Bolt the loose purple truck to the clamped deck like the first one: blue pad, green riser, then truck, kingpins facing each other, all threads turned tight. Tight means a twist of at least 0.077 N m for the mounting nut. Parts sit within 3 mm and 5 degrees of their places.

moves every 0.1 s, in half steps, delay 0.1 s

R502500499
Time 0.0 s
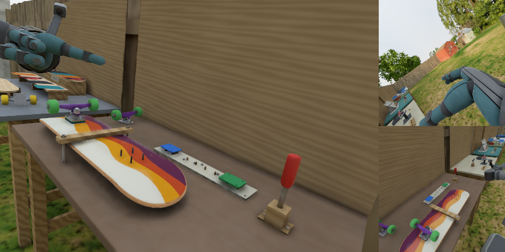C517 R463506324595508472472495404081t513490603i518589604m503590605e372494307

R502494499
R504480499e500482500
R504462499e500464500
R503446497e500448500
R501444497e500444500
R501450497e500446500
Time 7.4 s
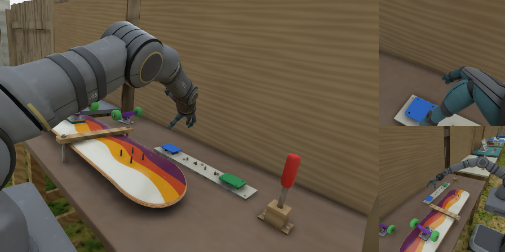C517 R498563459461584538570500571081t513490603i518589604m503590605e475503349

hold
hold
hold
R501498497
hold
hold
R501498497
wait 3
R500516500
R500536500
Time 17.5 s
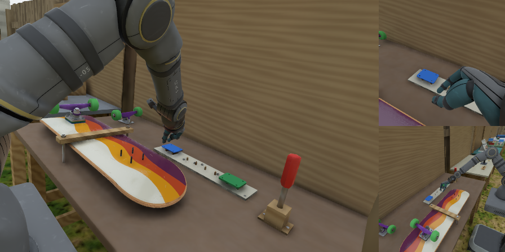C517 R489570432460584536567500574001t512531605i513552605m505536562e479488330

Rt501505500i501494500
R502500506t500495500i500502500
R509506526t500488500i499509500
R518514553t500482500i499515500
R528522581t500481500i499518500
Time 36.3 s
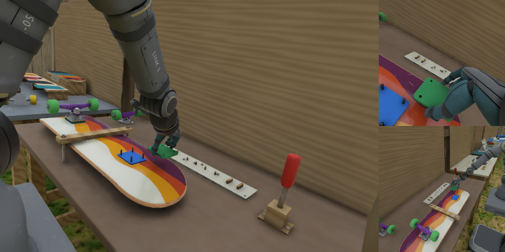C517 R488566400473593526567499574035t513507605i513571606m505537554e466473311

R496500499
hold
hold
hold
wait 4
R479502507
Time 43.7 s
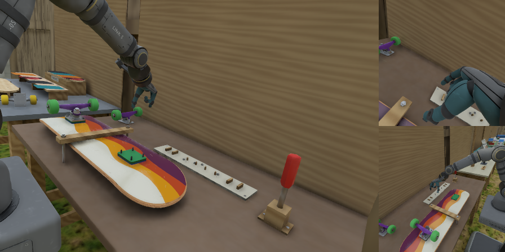C517 R459547455472593524568502573043t513501605i513577606m505537562e431475353

B503567500
B504570500
B504573500
B504575499
B504576499
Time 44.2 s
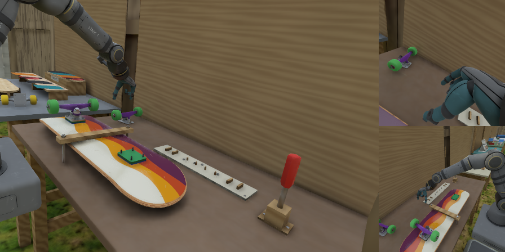C517 R434547481472593524568502573043t513501605i513577606m505537562e406475379

B504576500
B504576500
B504576500
B504576499
B503574499
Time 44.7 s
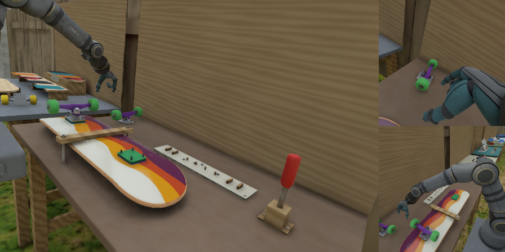C517 R406547509472593524568502573043t513501605i513577606m505537562e378475407

B503572500
B503570500
B504567500
B504563500
B503559500
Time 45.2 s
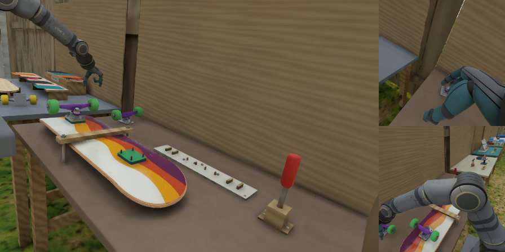C517 R380547535472593524568502573043t513501605i513577606m505537562e351475433

B503556499
B502551499
B502546500
B502540500
B502535500
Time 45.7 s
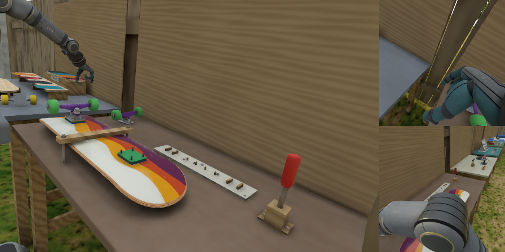C517 R361547554472593524568502573043t513501605i513577606m505537562e331475453

B502529500
B501523500
B501517500
B500511500
hold
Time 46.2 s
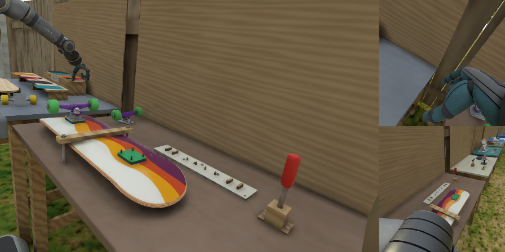C517 R352547564472593524568502573043t513501605i513577606m505537562e321475464

hold
hold
hold
hold
hold
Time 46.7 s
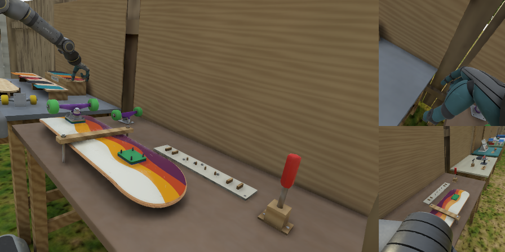C517 R352547564472593524568502573043t513501605i513577606m505537562e320475465

hold
R531510491504520499500t500499500i500501500
R561520485508540497500
R590532477511560494500
R603538475512570492500
R611540472513576489500
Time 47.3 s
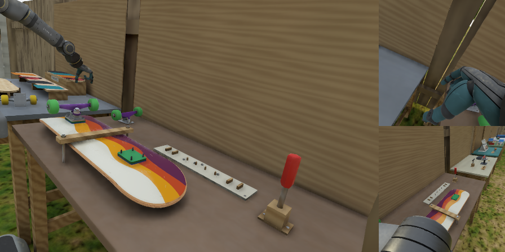C517 R360550562478592532581499559044t513500605i513578606m505537562e318475466

R614536473514578487500
R616532474513580483500
R617530476511580482500
R615532477508580480500
R615534479506580481500
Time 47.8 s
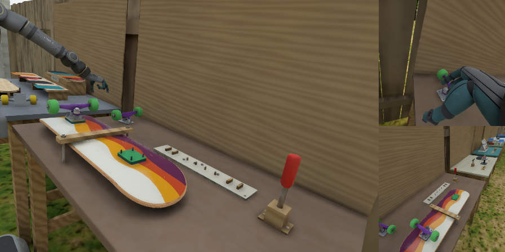C517 R384558557508590544599488506044t513500605i513578606m505537562e304486484

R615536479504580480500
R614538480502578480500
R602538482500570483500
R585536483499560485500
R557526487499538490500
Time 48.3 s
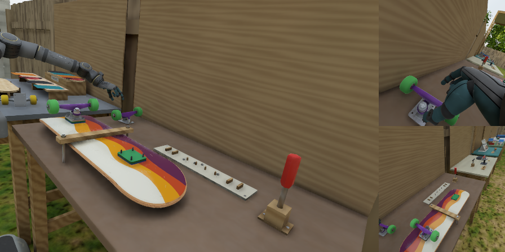C517 R409565553542585531584476452044t513500605i513578606m505537562e306516501

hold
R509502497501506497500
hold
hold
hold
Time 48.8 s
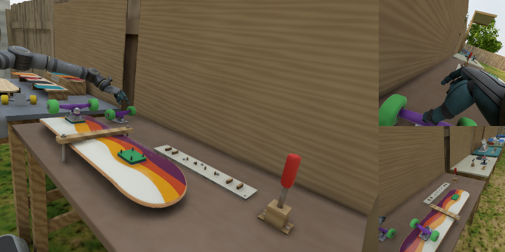C517 R417568551551583523574472438044t513500605i513578606m505537562e315525502

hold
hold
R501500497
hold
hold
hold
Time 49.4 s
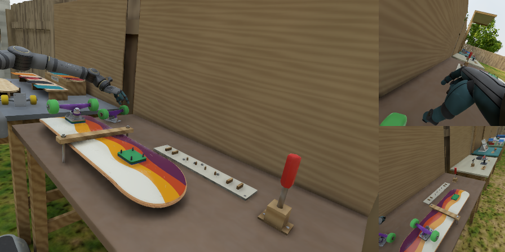C517 R417568551551583523574472438044t513500605i513578606m505537562e315525502

R477498495497496503500
R451498492494492506500
R422498489489490510500
R411498487487488511500
R416498489486490509500
R429498491490490508500
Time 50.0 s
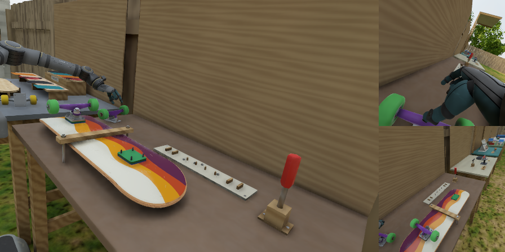C517 R406568549546586522578473444044t513500605i513578606m505537562e304520502

R456500494493494505500
hold
hold
hold
hold
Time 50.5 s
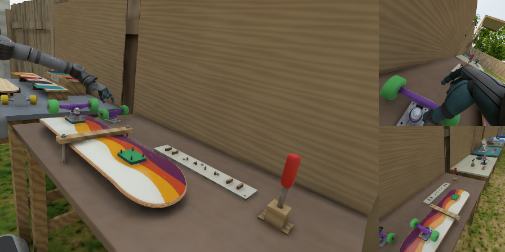C517 R396568548542589519581472449044t513500605i513578606m505537562e297516500

R513516506501492502500
R522536514499486503500
R527554518499480503500
R527560516500480500500
R518556511500486500500
R510550505
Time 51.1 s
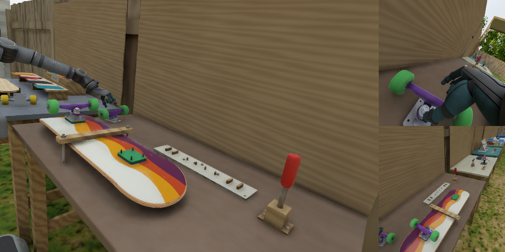C517 R400576551539589522586473457044t513500605i513578606m505537562e300519501

R505544502
R502540499
R502526499
hold
hold
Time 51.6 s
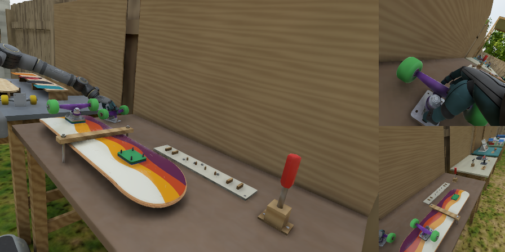C517 R401585552539589524587473459044t513500605i513578606m505537562e302525503

Rm500500501
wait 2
Rt500504500i500496500
hold
Rt500504500i500496500
Rt500504500i500496500
Ri500496500
Rt500503500i500496500
Rt500503500i500496500
Rt500503500i500496500
Rt500504500i500496500
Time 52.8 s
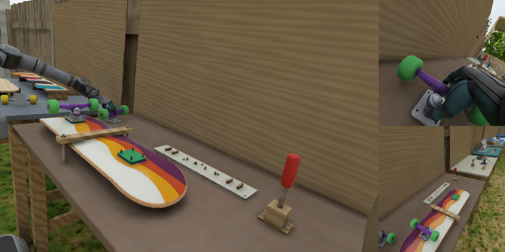C517 R401586552539589524587473459033t513507605i513569606m505537562e302525503

Rt500504500i499500500
Rt500504500
Rt500502500i500497500
Rt500508499i501489499m500500498
Rt501514498i502483497m500500497
Rt501516498i502483497
Rt501517497i502482496m500500497
hold
Rt500517497i501483497m500500497
hold
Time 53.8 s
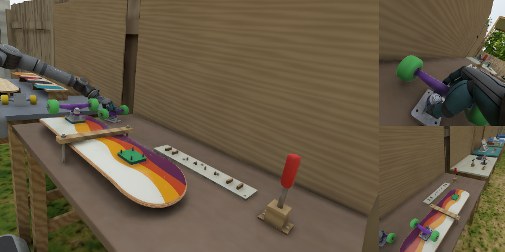C517 R401586552539589524587473459027t513512604i513566605m505537558e302525503

hold
R501476497m500500498
R502452495
R507420485
R511398471m500500498
R517380456500502500500
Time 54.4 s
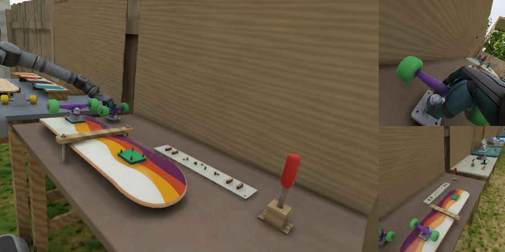C517 R401580551538589524587473459027t512511604i512566605m505537555e301521502

R520374447
R525374438500504500500
R528382429500504500500
R537400411500506500500
R542422396500506500500
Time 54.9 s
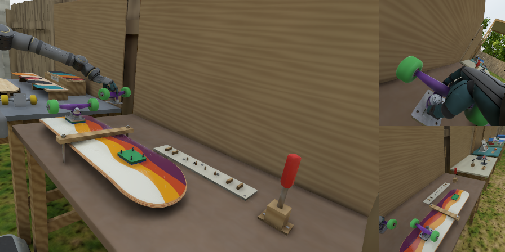C517 R405555540539589523587473458027t512511604i512566605m505537553e300503496

R548452382500508500500
R550474375500508500500
R553490372500508500500
R553496372500508500500
R552498370497508499500
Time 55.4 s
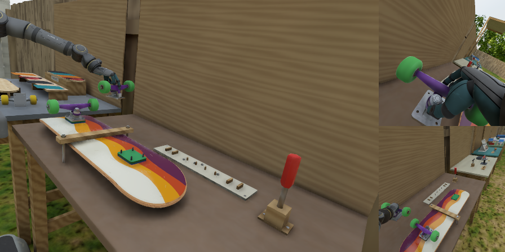C517 R415545516539589522585474453027t512511604i512566605m505537553e303492489

R550498370497508499500
R550496370499508498500
R552496370500508500500
R552496370500508500500
R553496372500508500500
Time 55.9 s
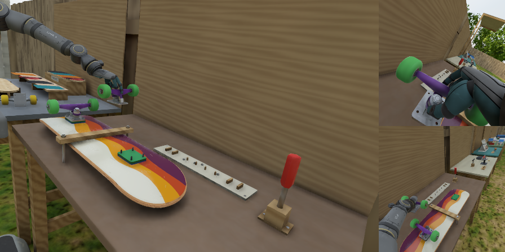C517 R426545489541589519582473449027t512511604i512566605m505537553e311485483

R553496372500508500500
R553496372499508498500
R552498370499508498500
R550500370500508500500
R550504370500508500500
